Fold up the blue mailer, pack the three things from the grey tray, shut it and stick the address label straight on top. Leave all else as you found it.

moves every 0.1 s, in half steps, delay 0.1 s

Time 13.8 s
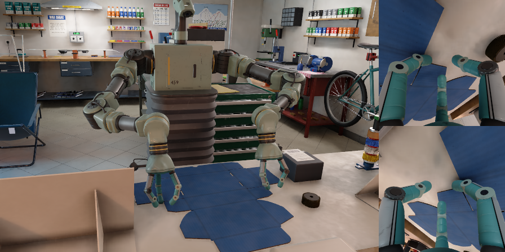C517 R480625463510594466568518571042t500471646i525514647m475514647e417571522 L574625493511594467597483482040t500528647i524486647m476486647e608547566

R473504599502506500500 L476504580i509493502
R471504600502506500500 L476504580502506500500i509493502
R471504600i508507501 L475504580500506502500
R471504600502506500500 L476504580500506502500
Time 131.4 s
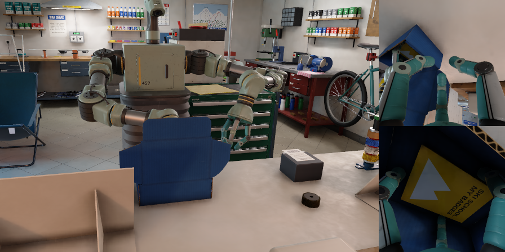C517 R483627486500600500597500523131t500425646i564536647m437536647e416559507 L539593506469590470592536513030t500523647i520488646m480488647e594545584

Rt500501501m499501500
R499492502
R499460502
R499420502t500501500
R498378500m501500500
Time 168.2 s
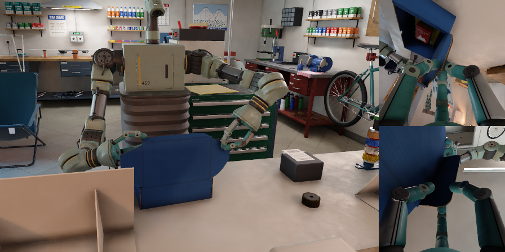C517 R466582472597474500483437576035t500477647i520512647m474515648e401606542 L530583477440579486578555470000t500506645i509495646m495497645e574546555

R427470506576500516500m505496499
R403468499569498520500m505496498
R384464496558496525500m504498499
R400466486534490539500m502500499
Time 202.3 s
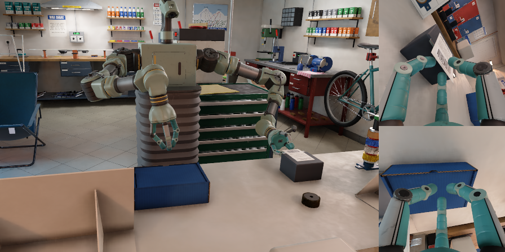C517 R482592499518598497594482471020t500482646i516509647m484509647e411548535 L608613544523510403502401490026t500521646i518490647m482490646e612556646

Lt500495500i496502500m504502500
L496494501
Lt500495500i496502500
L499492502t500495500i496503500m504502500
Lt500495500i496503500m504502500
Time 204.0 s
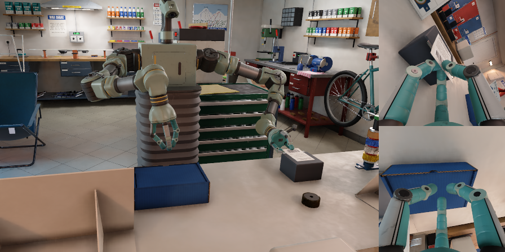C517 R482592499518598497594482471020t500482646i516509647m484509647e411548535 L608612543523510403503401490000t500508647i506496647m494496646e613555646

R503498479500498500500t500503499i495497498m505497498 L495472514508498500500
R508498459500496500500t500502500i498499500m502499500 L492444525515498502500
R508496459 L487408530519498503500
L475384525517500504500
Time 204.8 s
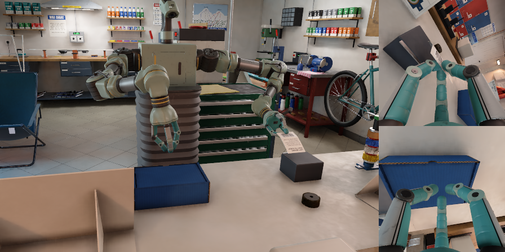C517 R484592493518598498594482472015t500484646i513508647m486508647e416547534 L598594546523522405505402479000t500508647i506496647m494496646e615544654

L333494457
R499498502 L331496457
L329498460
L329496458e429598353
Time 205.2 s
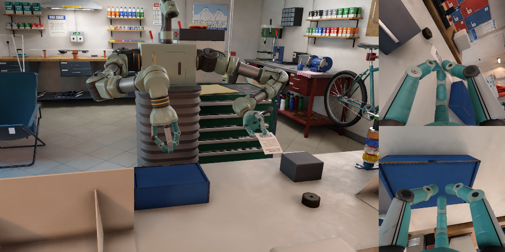C517 R484592492518598498594482472015t500484646i513508647m486508647e417547534 L573594538523523405505403478000t500508647i506496647m494496646e612553638

L329498458e410600353
L330496455e395600357
L331496457e379602369
L331496457e363598379
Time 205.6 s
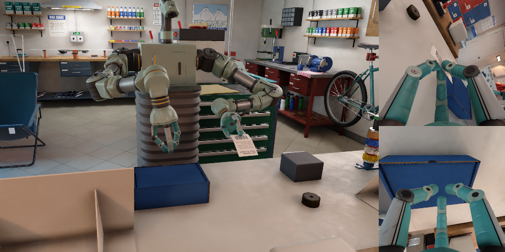C517 R484592492518598498594482472015t500484646i513508647m486508647e416547534 L548594531523523405505403478000t500508647i506496647m494496646e601569616

L329496458e351590390
L329496458e342578401
L329496458e336566411
L331496459e334552421
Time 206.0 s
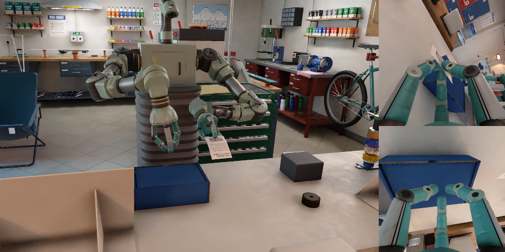C517 R484592492518598498594482472015t500484646i513508647m486508647e416547534 L522594524523523405505403478000t500508647i506496647m494496646e579583598

L331496459e334538430
L340496461e341524438
L380496472e382510457
hold
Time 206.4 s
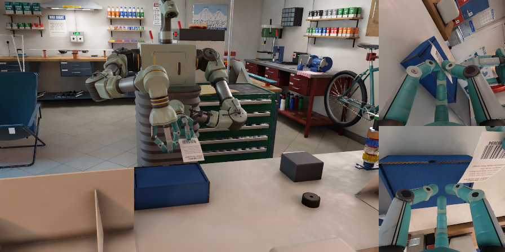C517 R484592492518598498594482472015t500484646i513508647m486508647e416547534 L497594517523523405505403478000t500508647i506496647m494496646e554591587

hold
hold
hold
hold
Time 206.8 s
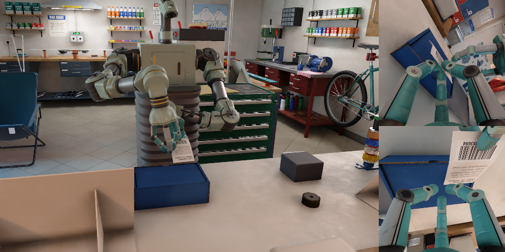C517 R484592492518598498594482472015t500484646i513508647m486508647e416547534 L491593516523523405505403478000t500508647i506496647m494496646e545592584

hold
hold
R500498502
R502496501 L503498503
hold
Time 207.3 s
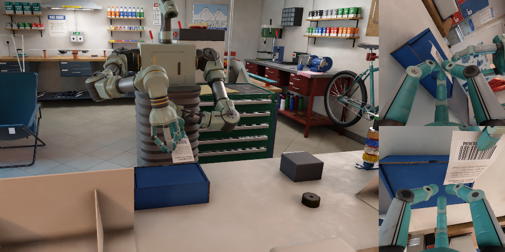C517 R483592492518598498594482472015t500484646i513508647m486508647e416547534 L491593516523523405505403478000t500508647i506496647m494496646e545592584

R503496503
hold
hold
hold
B501499500
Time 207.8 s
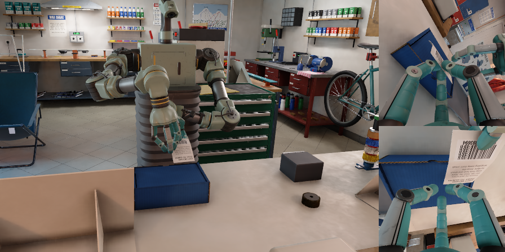C517 R484592492518598498594482472015t500484646i513508647m486508647e417547534 L491594516523523405505403478000t500508647i506496647m494496646e545592584

B507494499
B518486498
B530476496
B538470495
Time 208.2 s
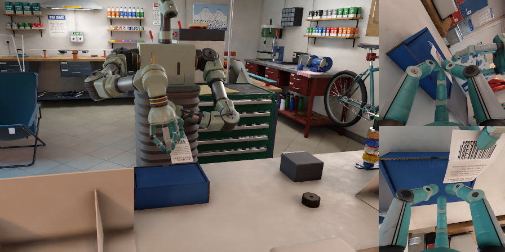C517 R482591489518598497594482472015t500484646i513508647m487508647e415547531 L489593513522522405505403478000t500508647i506496647m494496646e544592581

B539468495
B535471496
B526479497
B513490498
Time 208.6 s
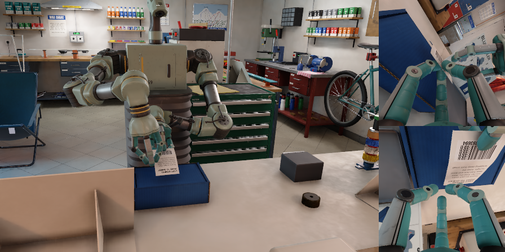C517 R470594468519598498594482470015t500484646i513508647m487508647e405547515 L478595491522523405504403477000t500508647i506496647m494496646e535592562

hold
hold
hold
R496502493500500500500
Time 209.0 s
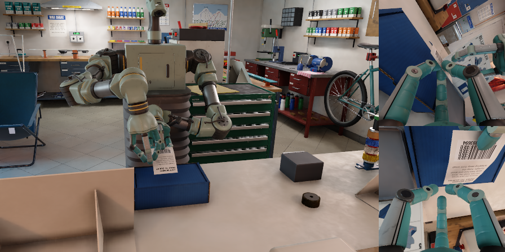C517 R470591469518598497594482471015t500484646i513508647m487508647e403547511 L478593493521522405505403478000t500508647i506496647m494496646e533592559

R493506489
hold
hold
L502494508
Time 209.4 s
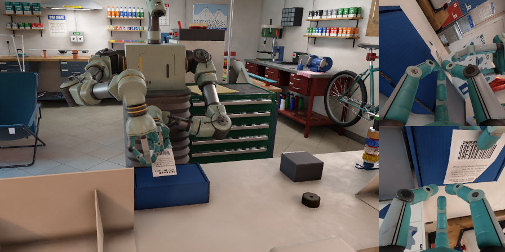C517 R469593467518598497594482471015t500484646i513508647m487508647e403547511 L477594491521523405505403477000t500508647i506496647m494496646e533592558

hold
hold
hold
hold
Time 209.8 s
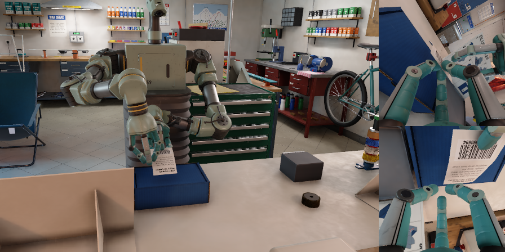C517 R469592468518598497594482471015t500484646i513508647m487508647e403547511 L477593492521523405505403478000t500508647i506496647m494496646e532592559

R546504521501500520500 L498528500
R585508537503500536500 L497556503502500501500
R592506539503500536500 L496572507511500503500
R562500528500502527500 L500566510520500505500
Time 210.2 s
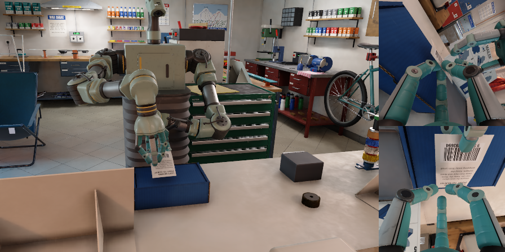C517 R475594470509600498595491471015t500484646i513508647m487508647e410545511 L476598491521523405505403477000t500508647i506496647m494496646e532592559

L500546510
L496524507513500503500
L495508503
hold
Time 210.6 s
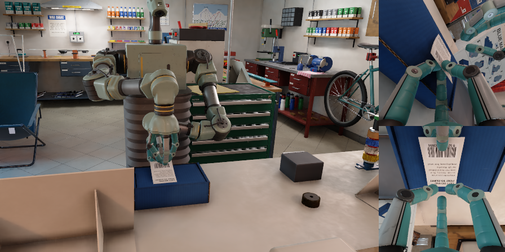C517 R481594472500600498595499470015t500484646i513508647m487508647e421542511 L477606492521532407507405469000t500508647i506496647m494496646e532595561

hold
hold
hold
hold
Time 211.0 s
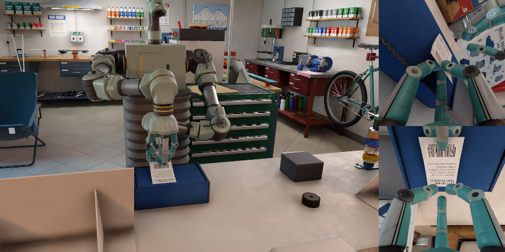C517 R481594472500600498595499470015t500484646i513508647m487508647e421542511 L476606492521533408507405468000t500508647i506496647m494496646e532595561

hold
R501498504
hold
hold
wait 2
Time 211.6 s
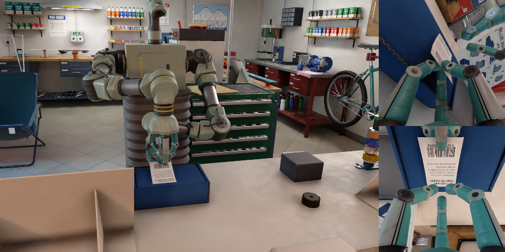C517 R481594473500600498595499470015t500484646i513508647m487508647e421542511 L476606492521533408507405468000t500508647i506496647m494496646e532595561

R499522502 L500498500511500501500
R497546503 L500498500522500505500
R497568503 L500498498532500506500
R495572503500502500500 L500498498535500508500e493490487
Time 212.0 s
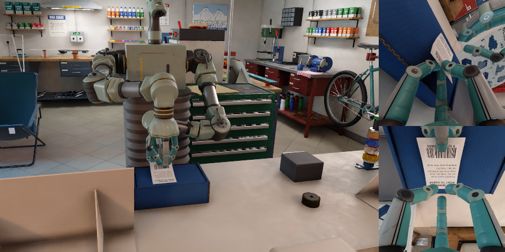C517 R481598472500600498595499470015t500484646i513508647m487508647e422544512 L476606492520538410508408463000t500508647i506496647m494496646e532595561

R497560503 L500498498528500505500
R497544503
R499530502 L500496502507500502500
R499522504
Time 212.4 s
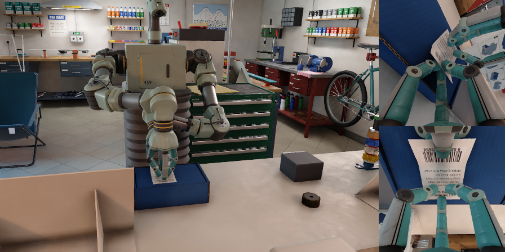C517 R480607472500600498595500469015t500484646i513508647m487508647e422550513 L476607492519551416511414450000t500508647i506496647m494496646e530594560

hold
Ri501501500
hold
Rm499501500
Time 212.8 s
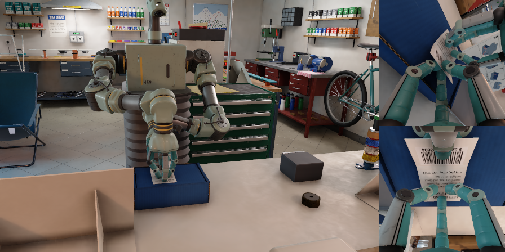C517 R480608472500600498595499469015t500484646i513507646m487508646e422551513 L476607492519551416512414450000t500508647i506496647m494496646e530594560

R499508504 L499498502
Rt500499501i501501501
Ri501501501 Lt500493496i491506494m507505495
Rm498500501 Lt500498499i497502499m503502499
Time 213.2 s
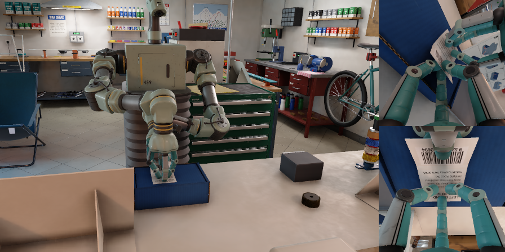C517 R480608472500600498595499469015t500485646i514508646m487508646e422551513 L476607492519551416511414450000t500508647i506496647m494496646e530594560

Lt500501500i501500500m499500500
Rt500498501 Lt500502500i502499500m498499500
Ri501502501 Lt500503500i503498500m497498500
Lt500504500i504498500m496498500
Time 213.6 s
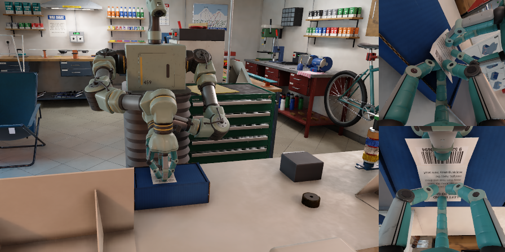C517 R480608472500600498595499469015t500485646i514508646m487508646e422551513 L476607492519551416511414450003t500510647i507495647m492494646e530594560

Lt500505500i507497500m494497500
Rt500497501m498501501 Li507497499m495498500
Rm498501502 Li507497499m497499500
Rt500497502 Li505498500
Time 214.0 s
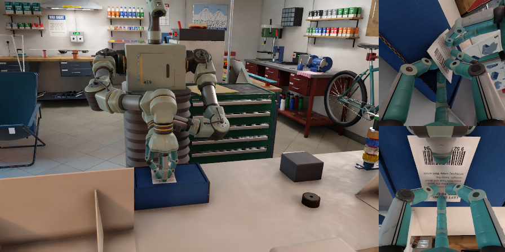C517 R481608472500600498595499469015t500485646i513508646m486507646e422551513 L476607492519551416511414450014t500515647i512492646m487492646e530594560

Lm500501500
Ri502501502 Li503500501
hold
Rm497503502 Li502500501
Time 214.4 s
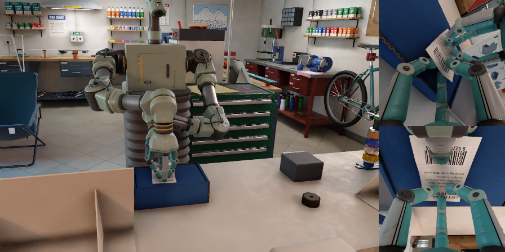C517 R481608472500600498595499469015t500485647i513508647m487507646e422551513 L476607492519551416511414450016t500515647i514491646m487492646e530594560

Rt500496501 Li501501501
Li499501500
Li497501500
Ri503501501m497504502
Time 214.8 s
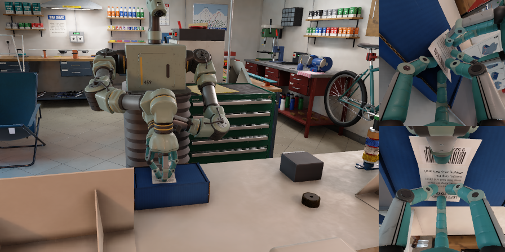C517 R481608472501600498595499469015t500484647i513508647m487507647e422551513 L476607492519551416511414450016t500515647i515492647m487492646e530594560

hold
Rm497505502
hold
Ri503501501 L500498502
Rt500498501 L499498511
Rm496505501 L497498521498500499500
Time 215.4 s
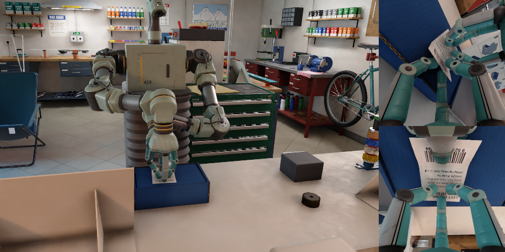C517 R481608472500600498595499469015t500484647i513508647m487507646e422551513 L476607492519551416511414450014t500515647i513492647m487492646e530594560

Ri503501501 L493498531
Rm496505502 L491496537494500499500
L490494544489500499500
L489494548485500498500
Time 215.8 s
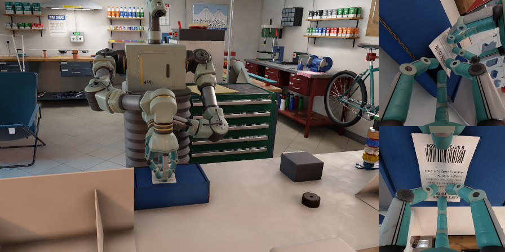C517 R481608472500600498595499469017t500484646i513508646m486509646e422551513 L475607496519550415511413451014t500515647i513492647m487492646e529596562

Ri504500501 L491494539487500497500
hold
Rm497503502
hold
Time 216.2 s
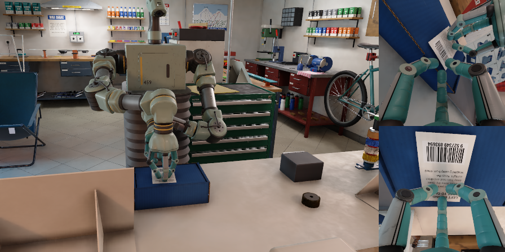C517 R481608472500600498595499469017t500484646i514508646m486509646e422551513 L474606501519544412510410457014t500515647i513492647m487492646e528600565

Rm497502502 L500498502
Rt500498502
Ri502500502
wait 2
Rt500498501m498501502 L502500500
Ri501501501
Rt500498500
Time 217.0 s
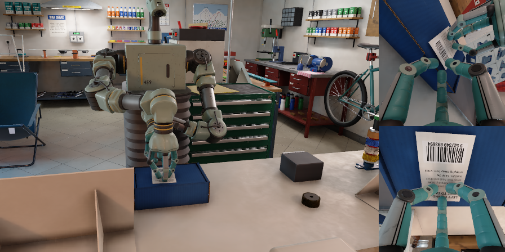C517 R481608472500600498595499469017t500484647i515508647m485509647e422551513 L474606502520544412510410457014t500515647i513492647m487492646e528600566

Rm498501501
Ri500502500
Rm499501501
Rm499500501
R495504520502502500500t500499500 L515492511496500499500
R492494549502506500500t500501500i500501500 L541482525487500497500
R489496571502508500500 L580472534484500496500
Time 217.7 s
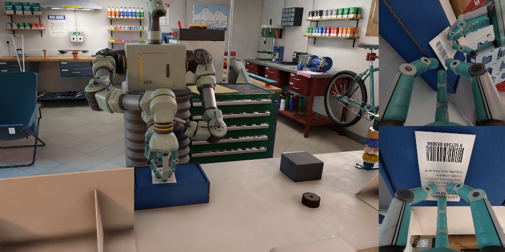C517 R481608472501600497595499469018t500483647i514508647m485509647e422551513 L475606502520544412510410457014t500515647i513492647m487492646e529600566

R488506575i499499500 L619464530486500495500
R490512558m501499500 L647458521491500496500e655450526
R495512536m501499499 L665456511493500498500
R497506528m502499499 L673458507
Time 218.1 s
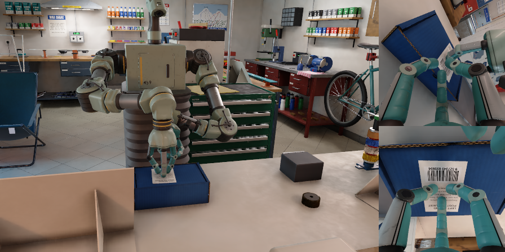C517 R479608482501600497594498466018t500484647i514508647m484509648e414553512 L489602506520537409508407464014t500515647i513492647m487492646e544598570

R495496536 L673462509
R492496543i501500500 L673466517496498499500
R491504537 L671470526489498497500e659390595
R492508525m501500500 L643478529486496495500e625406591
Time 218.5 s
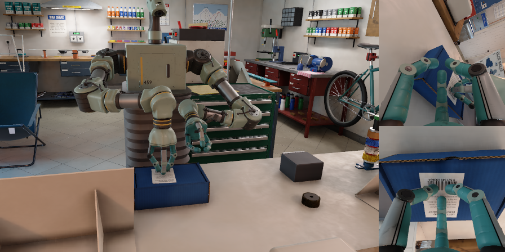C517 R479609486501600498594499466016t500484647i513508647m486508647e412553512 L516596506520535409507406466014t500515647i513492647m487492646e571584578

R495510514 L594486522489498497500
hold
Rt500499500
hold
